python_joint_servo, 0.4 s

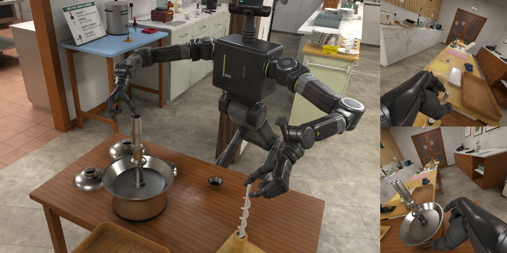R joints 79 45 -73 85 -97 38 -121, 630 -123 274, 7 76 -65, 100 -9 0, 49, tips 15 3 125, 15 91 125, 7 44 74, -10 40 66, -21 39 59. L joints 66 71 -62 85 58 -33 94, 634 460 274, 63 -53 -57, -64 -77 0, 17, tips 15 -24 124, 15 -69 125, 6 -43 74, -10 -40 66, -21 -39 59. Torso joints 290. Base. Camera 1257 767 856, -65 -57 -50, -68 73 5
right.servo_j([1.377, 0.788, -1.269, 1.484, -1.685, 0.658, -2.115])
right.gripper.move(0.049)
right.move_thumb(0.015, 0.003, 0.125)
right.move_index(0.015, 0.091, 0.125)
right.move_middle(0.007, 0.044, 0.074)
right.move_ring(-0.010, 0.040, 0.066)
right.move_little(-0.021, 0.039, 0.059)
left.servo_j([1.157, 1.243, -1.076, 1.484, 1.008, -0.576, 1.644])
left.gripper.move(0.017)
left.move_thumb(0.015, -0.024, 0.124)
left.move_index(0.015, -0.069, 0.125)
left.move_middle(0.006, -0.043, 0.074)
left.move_ring(-0.010, -0.040, 0.066)
left.move_little(-0.021, -0.039, 0.059)
torso.move(0.290)
base.move(0.000, 0.000, 0.000)

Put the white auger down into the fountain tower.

right.servo_j([1.377, 0.788, -1.269, 1.484, -1.684, 0.658, -2.116])
right.move_thumb(0.015, 0.004, 0.125)
right.move_middle(0.007, 0.044, 0.075)
right.move_ring(-0.010, 0.040, 0.067)
right.move_little(-0.022, 0.039, 0.059)
left.servo_j([1.160, 1.245, -1.077, 1.480, 1.029, -0.572, 1.622])
left.gripper.move(0.012)
left.move_thumb(0.015, -0.028, 0.124)
left.move_index(0.015, -0.065, 0.126)
left.move_ring(-0.010, -0.040, 0.065)
left.move_little(-0.021, -0.039, 0.060)
